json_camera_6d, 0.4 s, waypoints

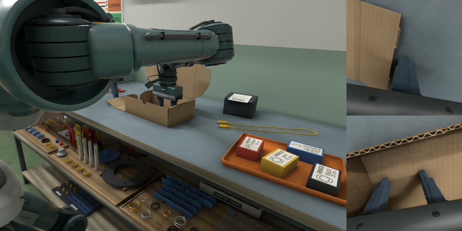R -25 0 848, -4 94 35, -76 -25 60, 51. L -275 -87 1058, 13 97 21, -76 -4 65, 0. Base. Camera 307, 4 -94 -34
{"right": {"position": [-0.025, 0.000, 0.848], "rotation": [-0.646, 0.240, -0.724, -0.762, -0.253, 0.596], "gripper": 0.051}, "left": {"position": [-0.275, -0.087, 1.058], "rotation": [-0.633, 0.245, -0.734, -0.763, -0.035, 0.646], "gripper": 0.000}, "base": [0.000, 0.000, 0.000]}

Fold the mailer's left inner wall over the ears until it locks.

{"right": {"position": [-0.026, 0.013, 0.853], "rotation": [-0.646, 0.234, -0.727, -0.762, -0.254, 0.595], "gripper": 0.051}, "left": {"position": [-0.264, -0.089, 1.049], "rotation": [-0.636, 0.243, -0.733, -0.729, 0.124, 0.673], "gripper": 0.000}, "base": [0.000, 0.000, 0.000]}
